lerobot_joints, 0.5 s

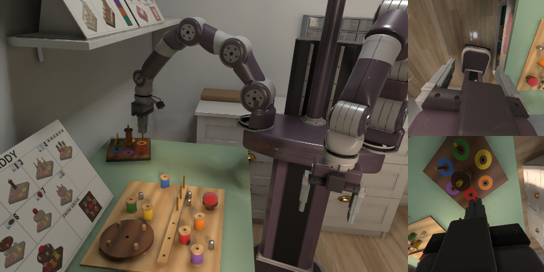R joints 91 34 25 80 1 38 -3, 52 -652 888, 1 -6 -100, -100 -2 -1, 5. L joints -21 16 23 100 0 41 21, 410 55 955, 0 0 -100, 0 -100 0, 94. Torso joints 683. Base. Camera 1037 -24 1377, -86 -31 -41, -36 93 4
{"right_j1.pos": 91.5, "right_j2.pos": 34.0, "right_j3.pos": 24.8, "right_j4.pos": 79.7, "right_j5.pos": 1.4, "right_j6.pos": 38.0, "right_j7.pos": -3.5, "right_grip.pos": 5, "left_j1.pos": -20.7, "left_j2.pos": 16.2, "left_j3.pos": 22.6, "left_j4.pos": 100.4, "left_j5.pos": 0.1, "left_j6.pos": 40.8, "left_j7.pos": 20.6, "left_grip.pos": 100, "t1.pos": 683.5, "forward.pos": 0.0, "left.pos": 0.0, "turn_left.pos": 0.0}

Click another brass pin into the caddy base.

{"right_j1.pos": 94.6, "right_j2.pos": 53.9, "right_j3.pos": 15.0, "right_j4.pos": 57.3, "right_j5.pos": 0.9, "right_j6.pos": 49.7, "right_j7.pos": -6.0, "right_grip.pos": 0, "left_j1.pos": -20.6, "left_j2.pos": 16.1, "left_j3.pos": 22.7, "left_j4.pos": 100.5, "left_j5.pos": 0.1, "left_j6.pos": 40.8, "left_j7.pos": 20.5, "left_grip.pos": 100, "t1.pos": 683.5, "forward.pos": 0.0, "left.pos": 0.0, "turn_left.pos": 0.0}
